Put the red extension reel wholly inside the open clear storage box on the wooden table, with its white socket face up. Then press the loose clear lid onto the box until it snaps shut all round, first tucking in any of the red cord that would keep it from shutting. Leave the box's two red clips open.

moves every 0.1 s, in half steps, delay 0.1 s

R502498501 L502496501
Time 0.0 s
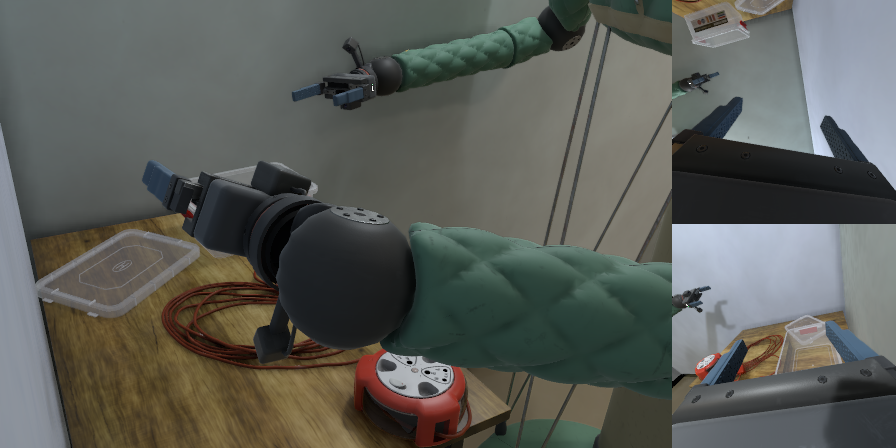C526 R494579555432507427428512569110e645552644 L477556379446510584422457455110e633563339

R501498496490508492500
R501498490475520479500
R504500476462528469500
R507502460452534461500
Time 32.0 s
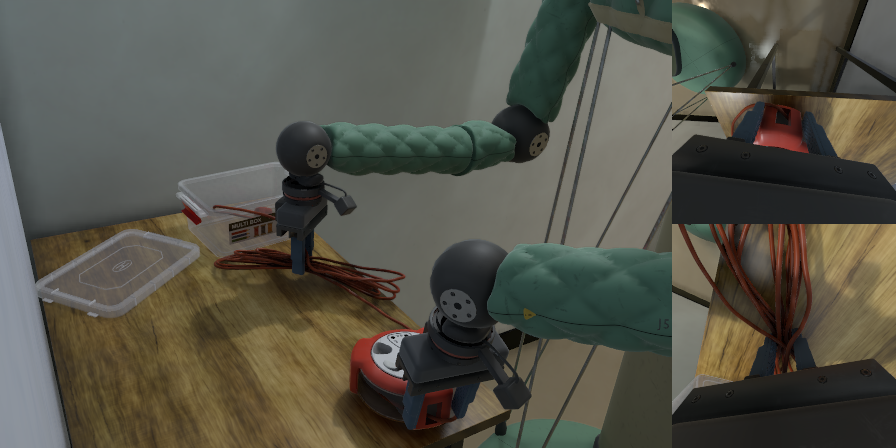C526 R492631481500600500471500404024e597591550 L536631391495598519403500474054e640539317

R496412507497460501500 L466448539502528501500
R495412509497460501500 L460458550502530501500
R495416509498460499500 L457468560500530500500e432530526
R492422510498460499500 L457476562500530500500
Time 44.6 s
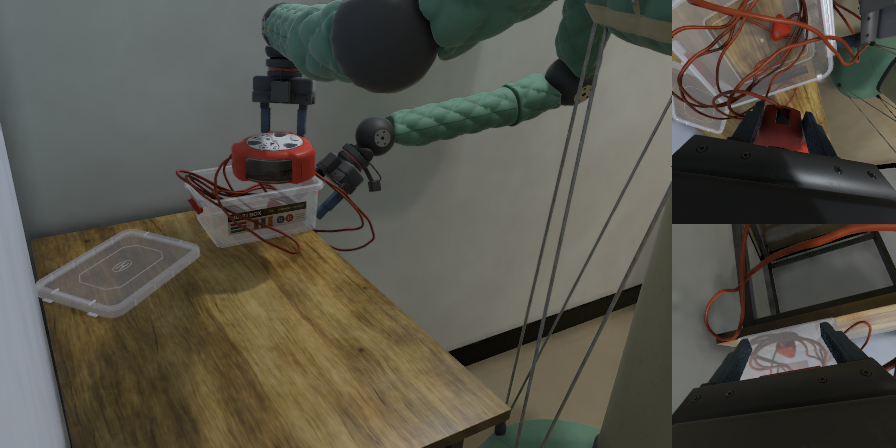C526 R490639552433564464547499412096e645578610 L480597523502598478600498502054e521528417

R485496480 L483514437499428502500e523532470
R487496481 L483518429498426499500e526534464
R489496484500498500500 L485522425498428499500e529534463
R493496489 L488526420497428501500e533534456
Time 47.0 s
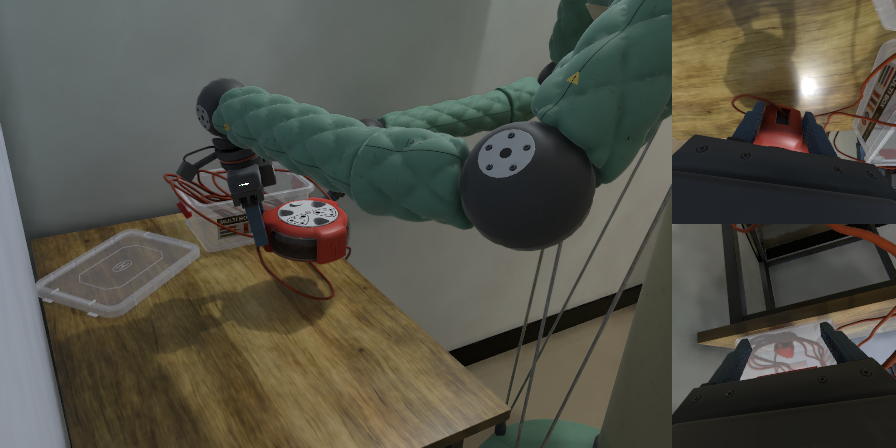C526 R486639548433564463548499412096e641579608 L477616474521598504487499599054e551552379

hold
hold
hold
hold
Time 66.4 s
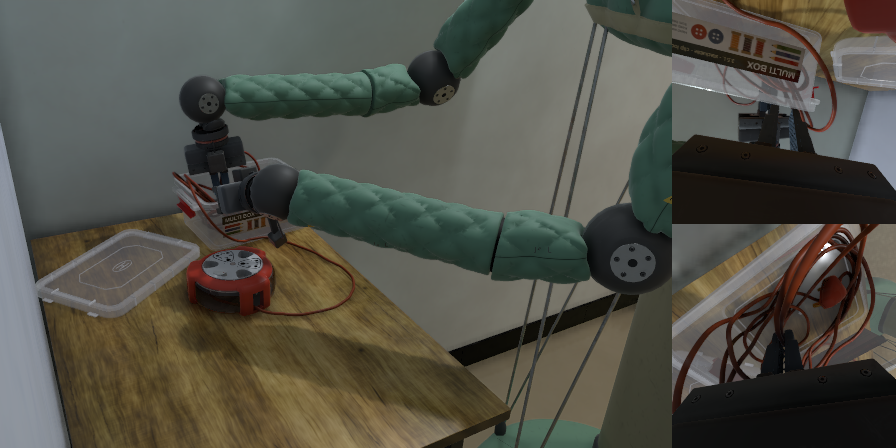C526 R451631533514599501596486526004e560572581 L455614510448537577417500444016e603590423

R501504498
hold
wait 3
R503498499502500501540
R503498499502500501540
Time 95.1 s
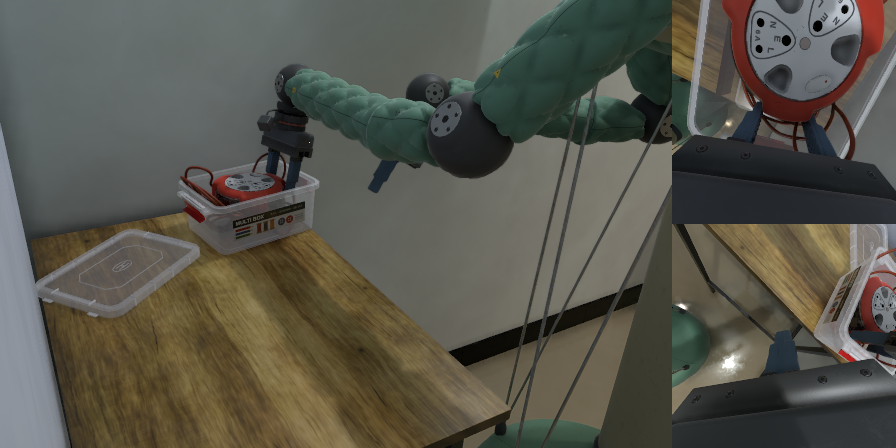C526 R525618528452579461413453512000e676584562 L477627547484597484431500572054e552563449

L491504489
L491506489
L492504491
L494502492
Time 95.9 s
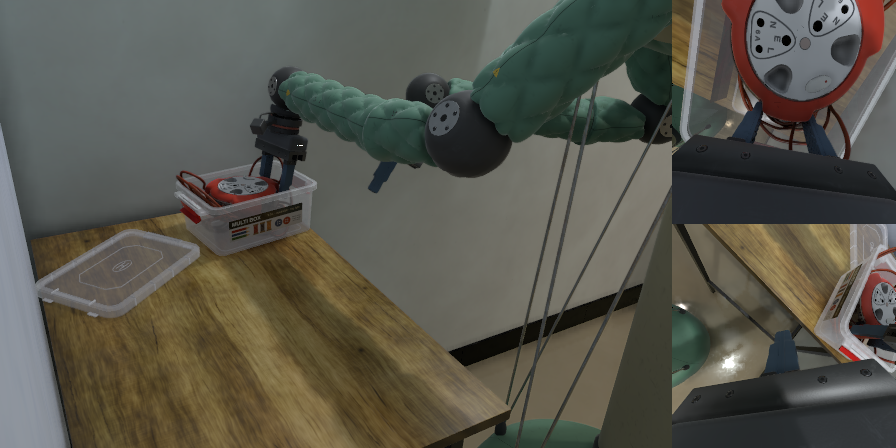C526 R525618528452579461413453512000e676585562 L474628545484597484431500572054e552562448

hold
hold
hold
L503494499499500502500
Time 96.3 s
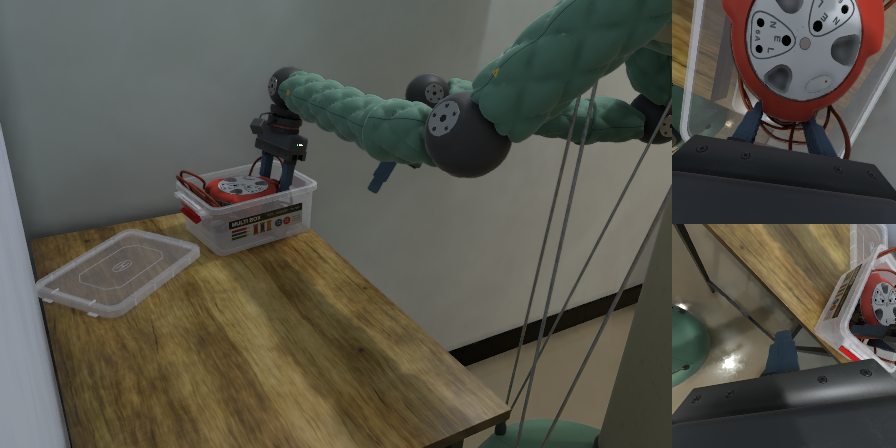C526 R525618528452579461413453512000e676584562 L474628545484597484431500572054e552562448

hold
L503496499500500500500
hold
L501498498500500500518
hold
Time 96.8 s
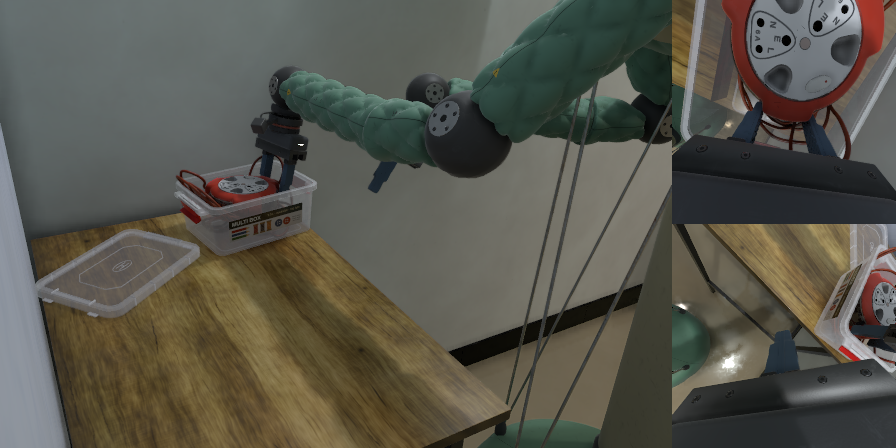C526 R525618528452579461413453512000e676584562 L474628545483597484431500572054e552562448

hold
hold
hold
hold
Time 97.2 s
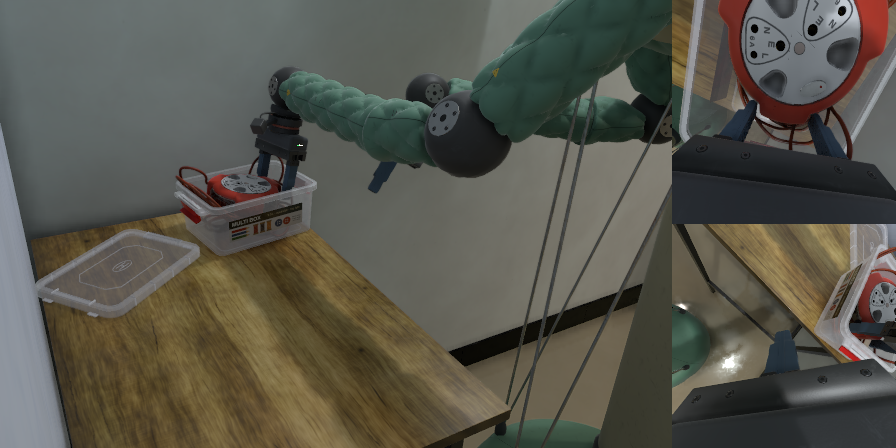C526 R525618528452579461413453512000e676584562 L474628545483597484431500572072e552562448

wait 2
L503496497
L503488497503500499500
L501478496503500497500
L501462496
L501446496
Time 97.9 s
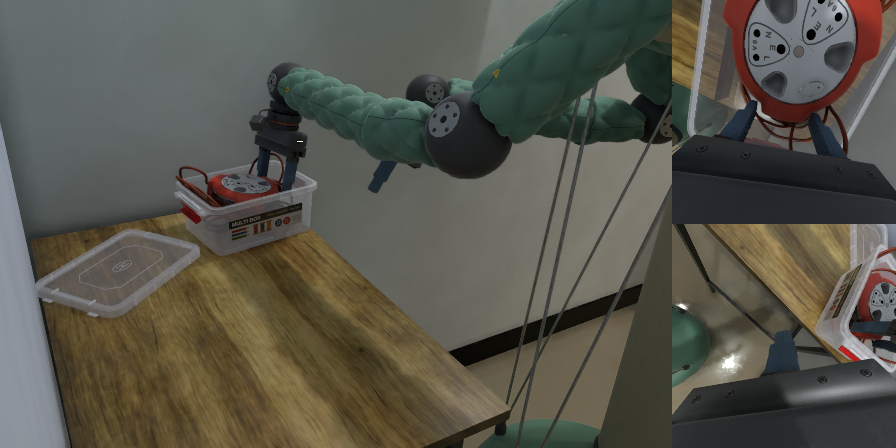C526 R525618528452579461413453512000e676584562 L474624545485598485431500572072e551562447

L501430498
L501418498e478482495
L496414492497500501500e473478493
L486418485496502505492e471476493
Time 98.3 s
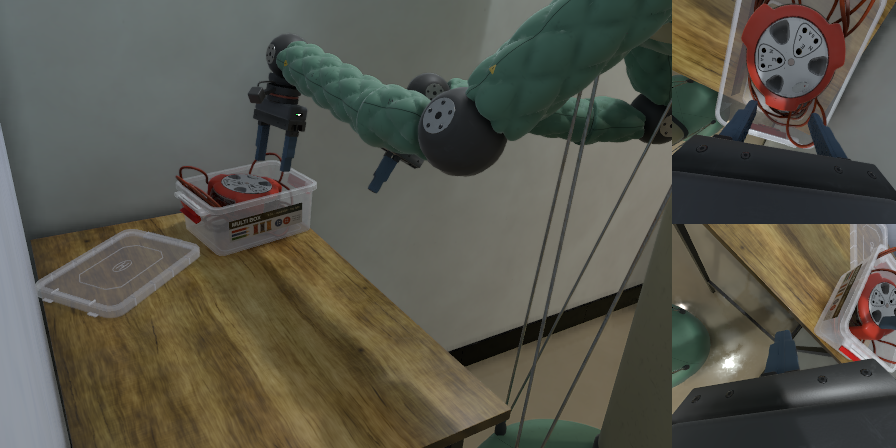C526 R525618528452579461413453512000e676585562 L473608544484598485431500572072e548559445

L464436467490504511500e465470484
L443456448484504518485e459464476
L431476435480506521500
L426486429480506523492
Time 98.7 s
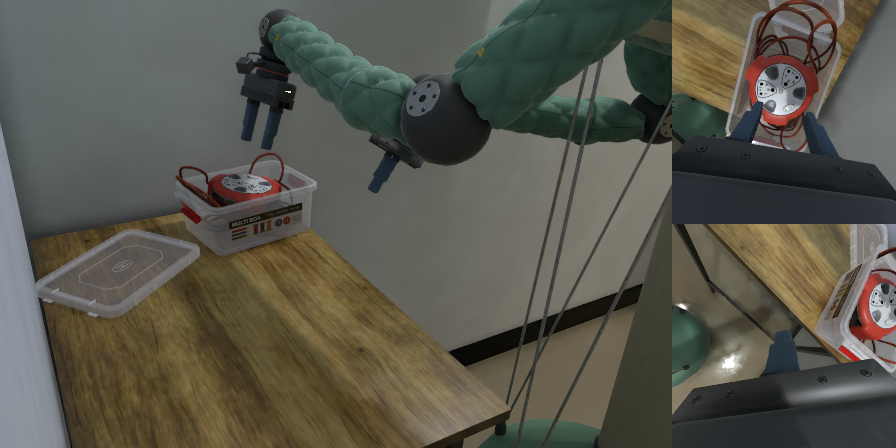C526 R525618528452579461413453512000e676584562 L462598534473593476433500575057e540553439

L426492431479506525500
L426492431479506525493
L429492435479508525500e470468471
L428494432479508525500e470466471
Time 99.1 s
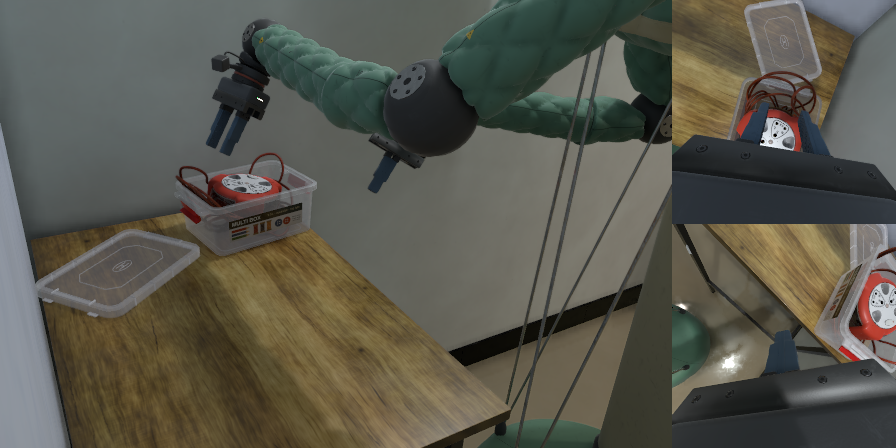C526 R525618528452579461413453512000e677584563 L446597520456582464437500578042e534548431

L435504441486506518500e479476480
L449512456492502510500e489486494
L464516467496500505500e494492500
L479512480499500502497
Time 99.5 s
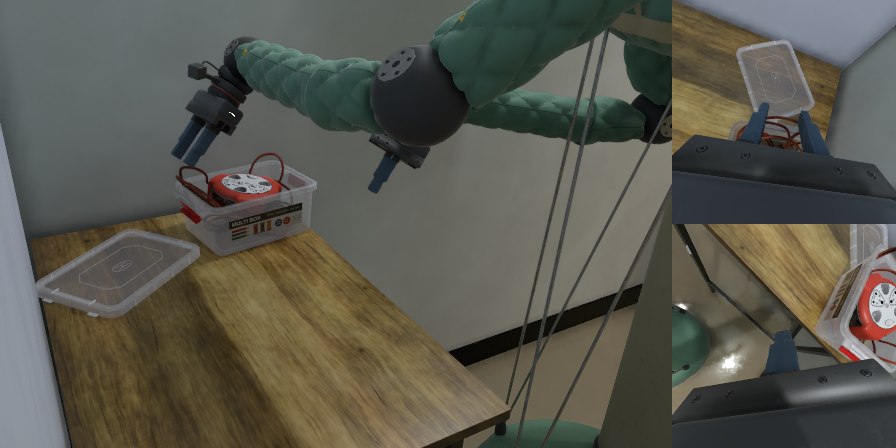C526 R525618528452579461413453512000e677585563 L434600510447574459439501579042e531544428

L492506491500500500497
hold
hold
hold
hold
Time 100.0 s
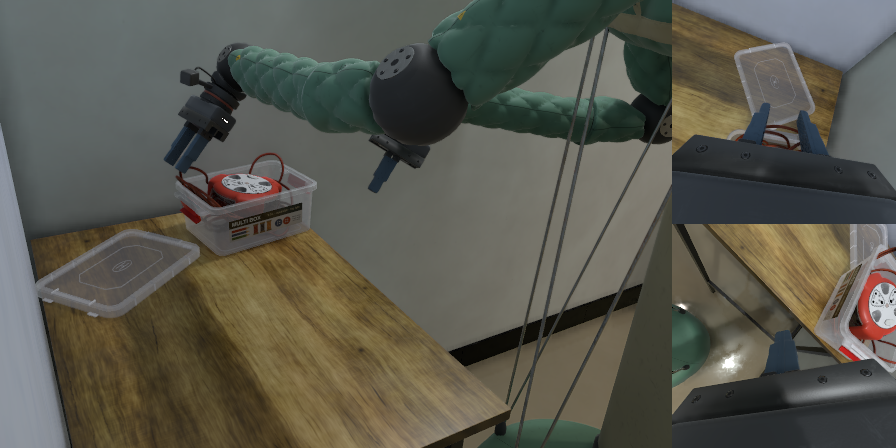C526 R525618528452579461413453512000e677585563 L433601509448574459439501579039e531544428

hold
L503510497
L503524497
L505538497
L506542500
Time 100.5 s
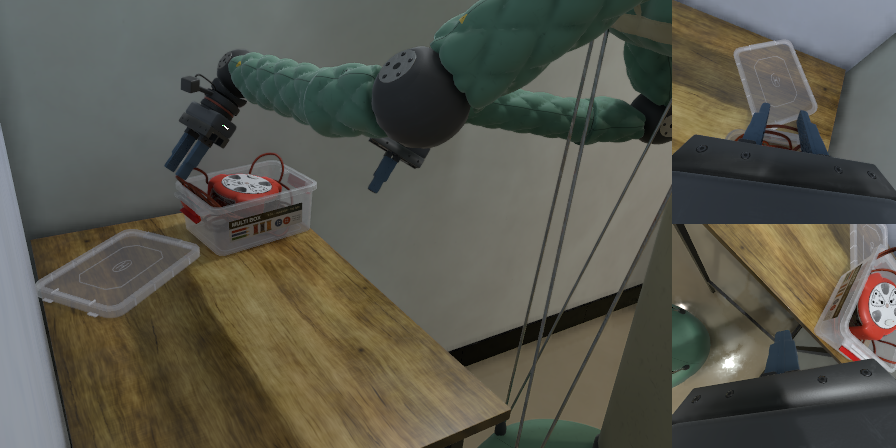C526 R525618528452579461413453512000e677585563 L433606509448574459439501579039e533546429

L515538507
L524526516
L533514521e507506517
L535504522
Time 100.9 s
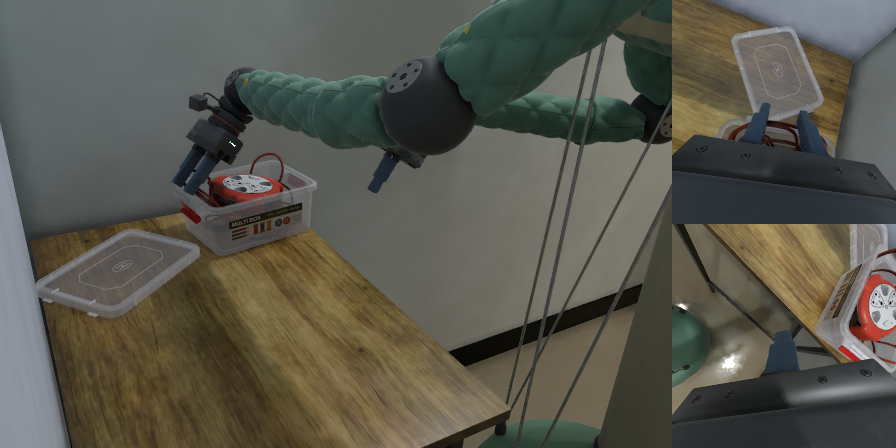C526 R525618528452579461413453512000e677585563 L437613512447574459439501579039e535548431

L534504524
L531508521503502497500
L523518514509502490500
L511530504514500483500
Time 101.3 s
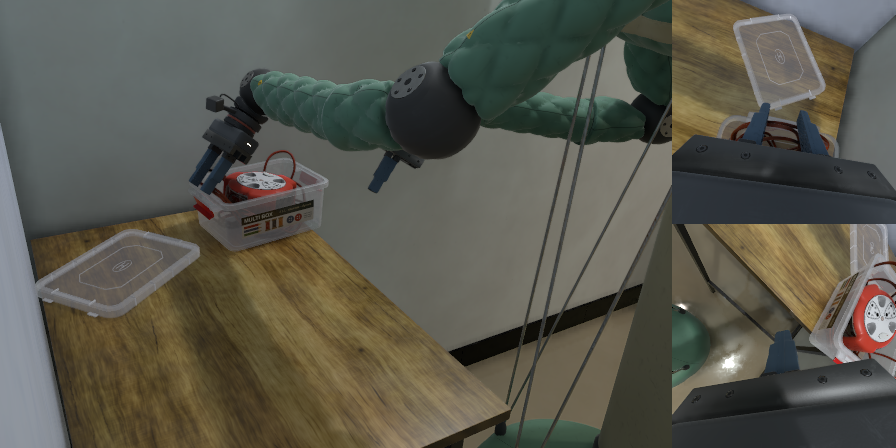C526 R525618528452579461413453512000e677585563 L443615517449577461440500580039e537551433

L504536499516500478500
L504538499516500476500
L505552497516500476500
L505564497516500476500e506506515
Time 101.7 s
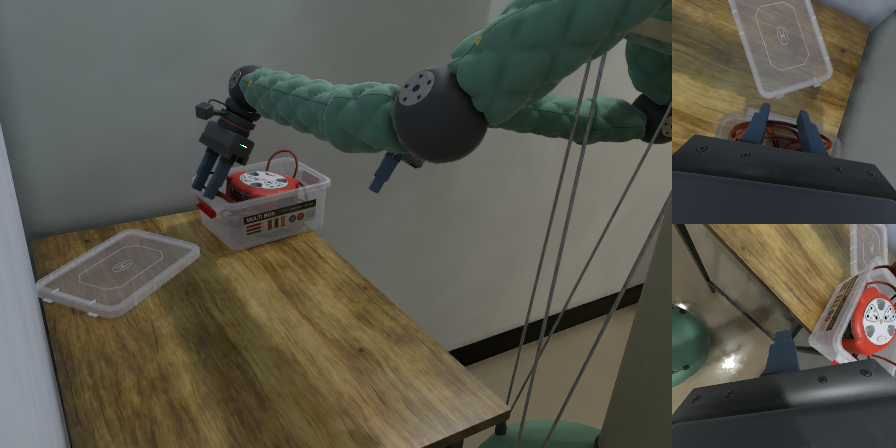C526 R525617528452579461413453512000e676584563 L443617517461587471439499579039e538552433

L506576496515500473500
R496500501 L508588496513502473500
R497502501 L497502503500500500500
hold
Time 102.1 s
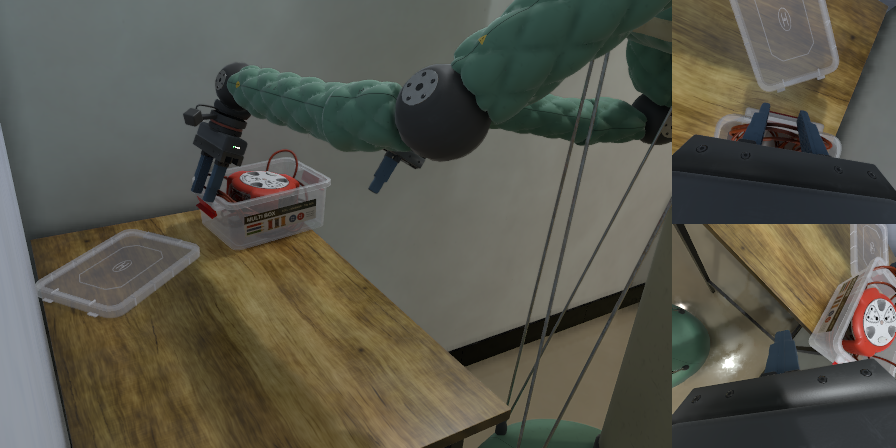C526 R525618528452579462413453512000e675585563 L443619517467592477439498579039e538551433

L498504499
hold
R509492497 L508496494
hold
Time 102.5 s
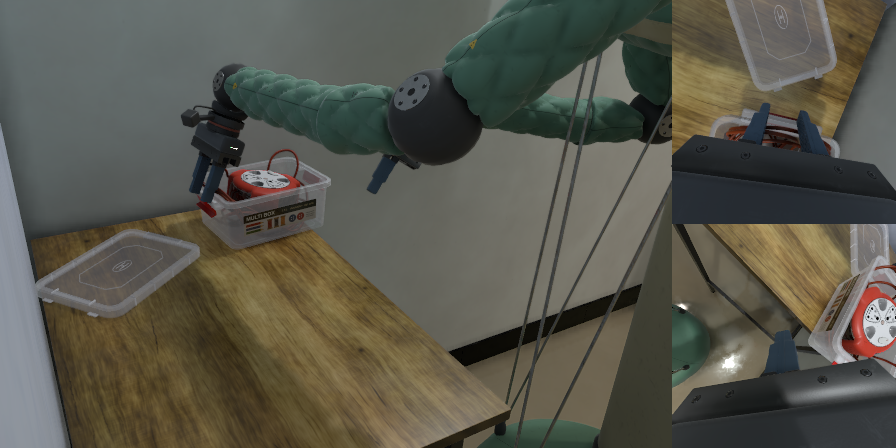C526 R525618528452579461413453512000e677584563 L442620518467592477439498579039e538552432

hold
hold
R498488499494506498500
R500476500488512498500 L503498499
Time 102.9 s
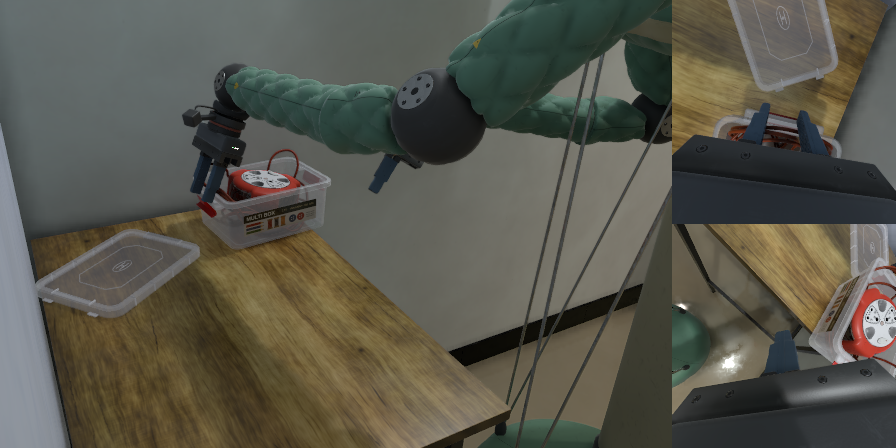C526 R525617528452579461413454514000e677584562 L442620518467592477439498579039e538552433

R499466497482518496500
R492462498477522494510
R479470499472526495508
R468484502472526495512
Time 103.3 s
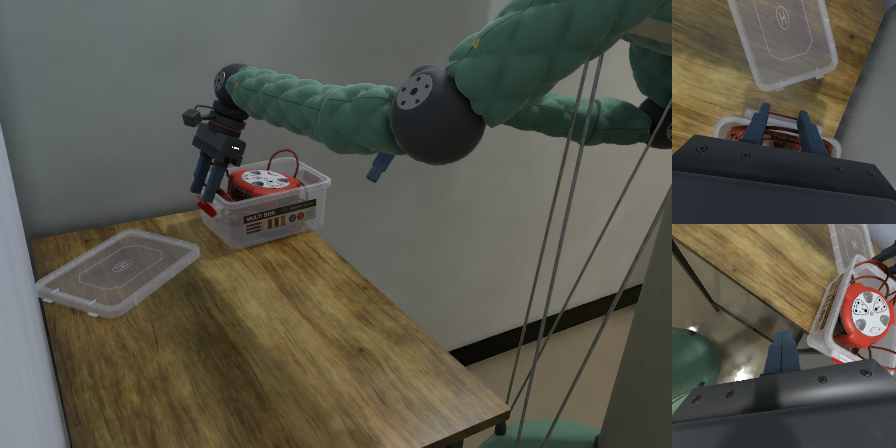C526 R522611528448573456415461535006e677585552 L442619518467592477439498579039e538552432

R457492503472526495500
R454496506475526494512e454514460
R452498505473526493500e456512494
R454498506474526496506e461512504
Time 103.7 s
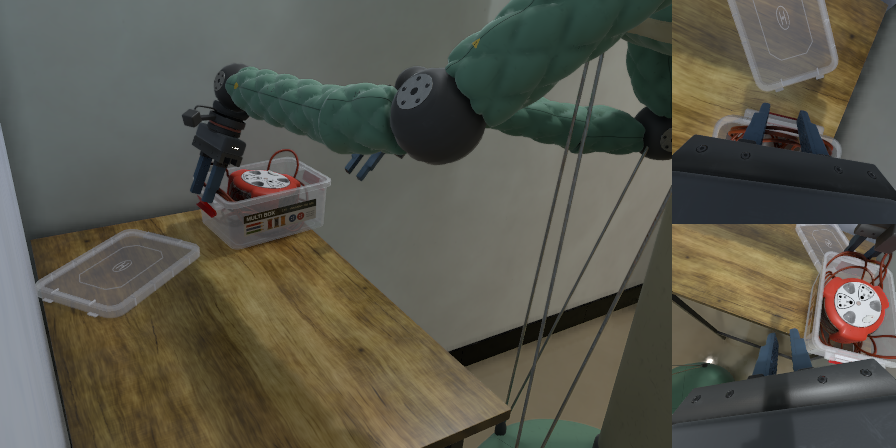C526 R513610529443567452422474557018e670588545 L442619518467592477439498579039e538551433

R453498508474526496500e459514497
R454496506472526495506e460512506
R451496507472526495500e458512494
R456500507474526496500e459510491
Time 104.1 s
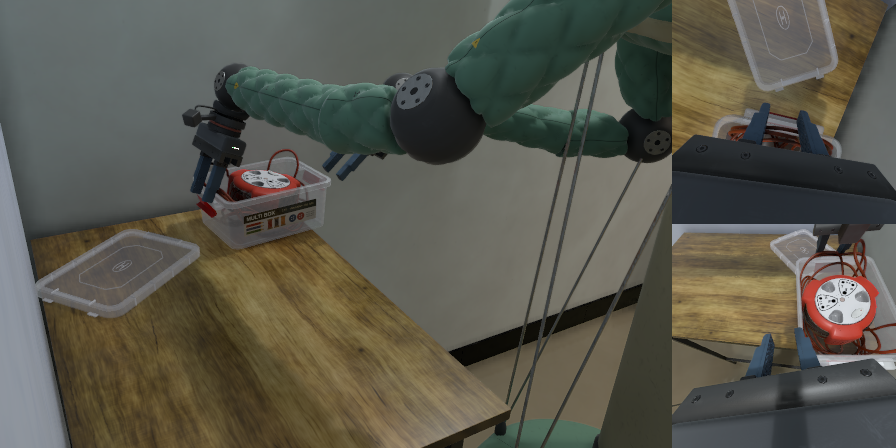C526 R502610531436559451434490575030e663590545 L442619518467592477439498579039e538551433

R466510501480520496500e468508489
R477520499488512498500
R488526498
R495528496500502500503
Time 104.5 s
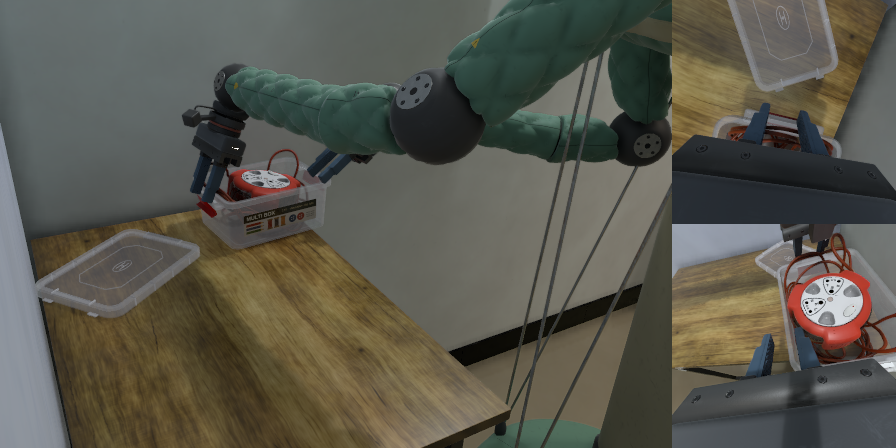C526 R496614532432555452442500582030e659591543 L442619518467592477439498579039e538551432

R497524495
R497522495
R499510496
hold
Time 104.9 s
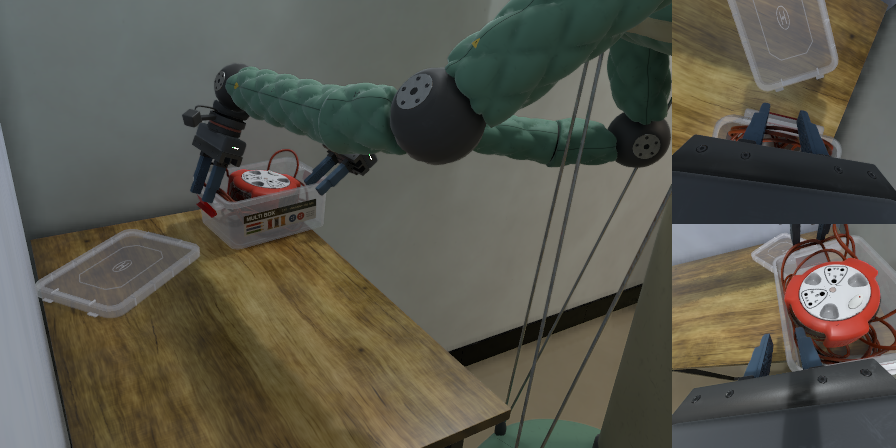C526 R495619531432556452443500582033e658591542 L442619518467592477439498579039e538551432

hold
R503498499500500500496
hold
hold
R501496498500500500496
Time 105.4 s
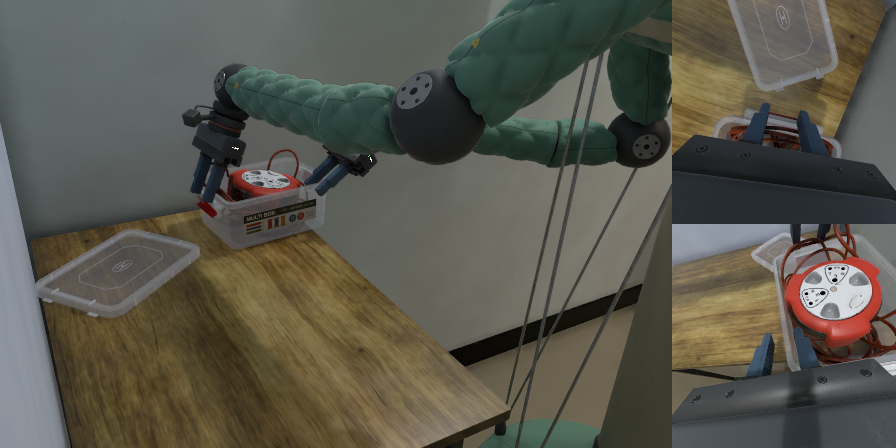C526 R495619531432556452443500582029e658591542 L442619518467592477439498579039e538551433

hold
R503498499500500500496
R503498499
R503498499500500500496
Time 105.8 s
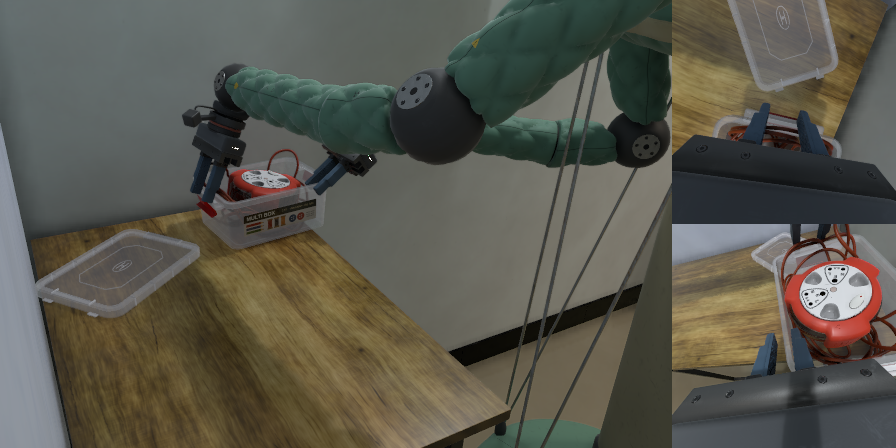C526 R495619531432556452443500582021e658591542 L442619518467592477439498579039e538551433

hold
R503496499502500501496
hold
R501496498500500500497
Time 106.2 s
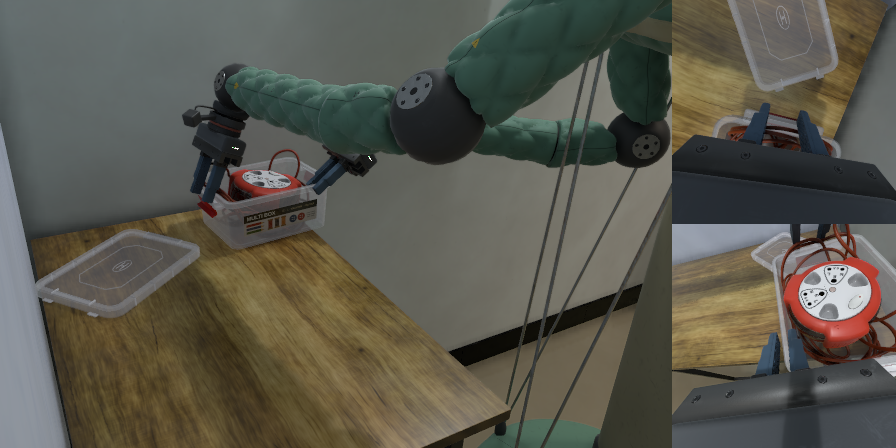C526 R495619531432556453443499582013e658591542 L442619518467592477439498579039e538551432

R501498498
R503498499500500500497
hold
hold
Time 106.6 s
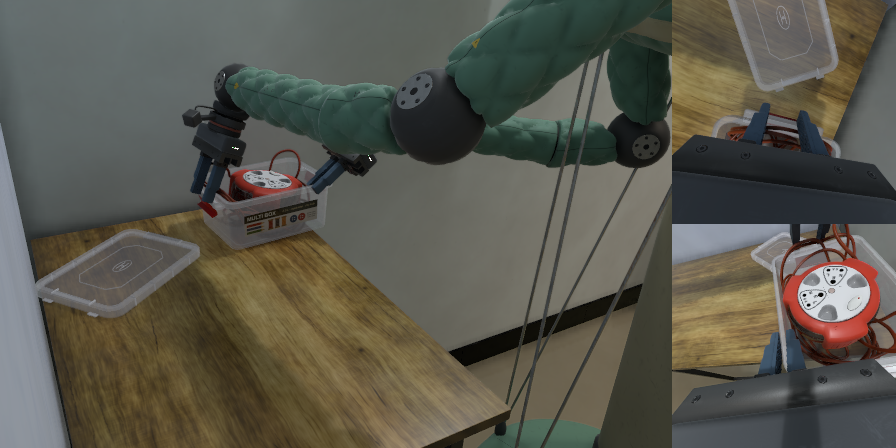C526 R495619531432556453443500582008e658591542 L442619518467592477439498579039e538551432

R503498497500498500500
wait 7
L501490498496502505512
L500484500491502510515
L497476501487504513500
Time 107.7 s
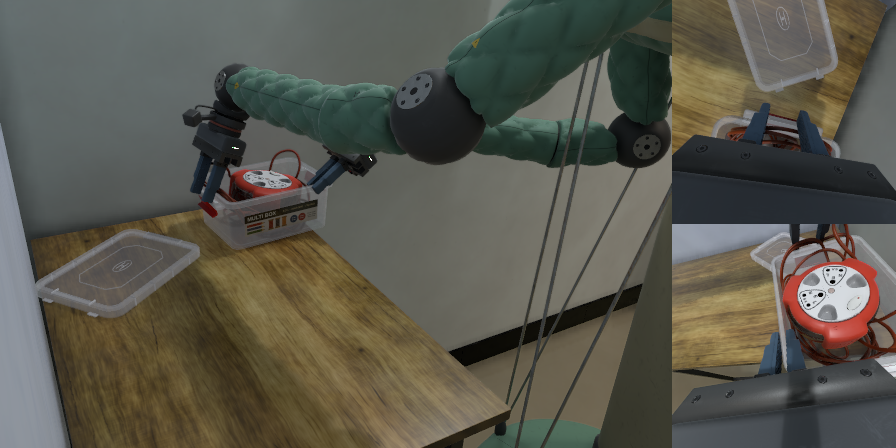C526 R495619531432556453443500582008e658591542 L442619518465590475440498580039e538551432

L497472501484504516516
L498476499486504517500
R501498496 L499480502490502511500
R496498492 L501488498494502506500
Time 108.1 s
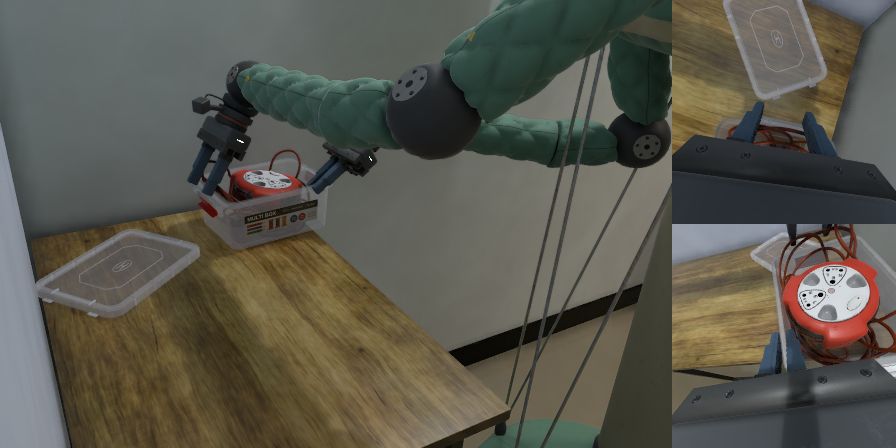C526 R495619531432556453443500582008e658591542 L441614518455583468442500581055e537550433

R492498487 L501492496
R489498482e477506511 L504498493
R487498481e478506522 L506498494
R485498480e476506515 L506498494
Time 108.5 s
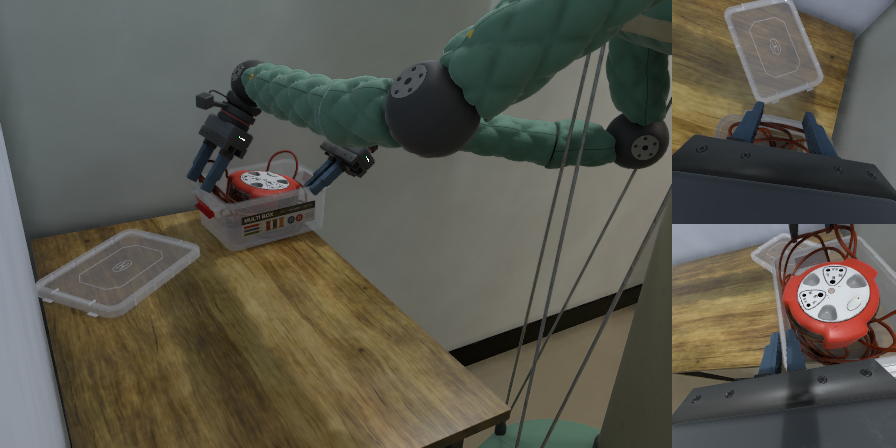C526 R493619529432556453443499582008e656591543 L441614518453582466442501582055e537550432

R485498480 L506496496
R486498479 L506498496
R486498479 L506498496
R486498479 L506498496
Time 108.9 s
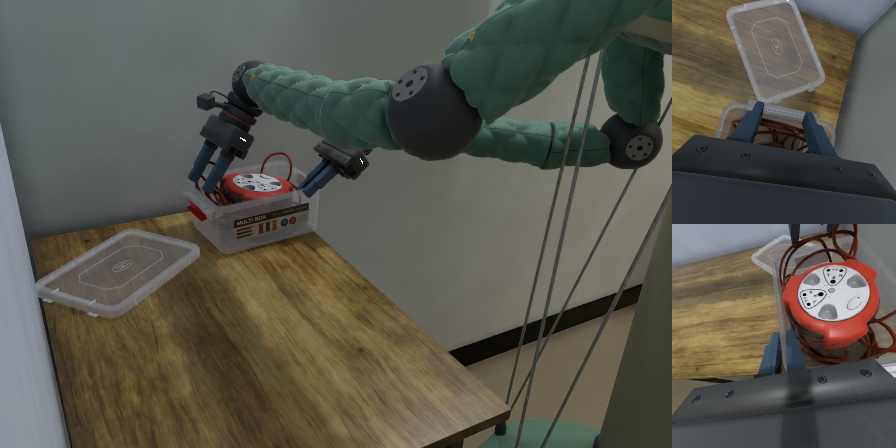C526 R490619525432556453443499582008e653592541 L442614517453582466442501582055e537550431

R489496484 L506496496
R493496489
hold
L503498499
